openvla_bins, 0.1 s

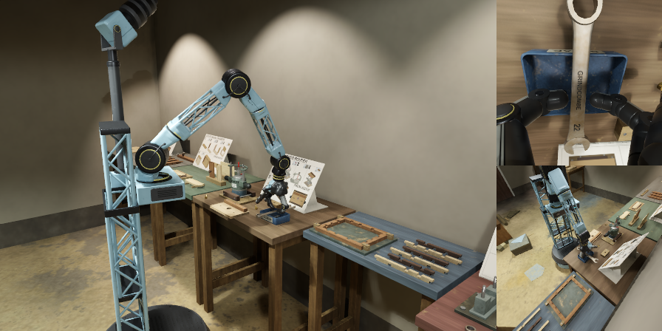R 145 239 1899, -6 94 32, -58 -30 75, 28, tips 0 -27 157, 30 120 161, 0 25 160, -30 120 161. Base. Camera 1564, -1 -97 -23

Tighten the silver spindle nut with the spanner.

128 126 128 128 128 128 48 128 128 128 128 128 128 128 128 128 128 128 127 128 128 128
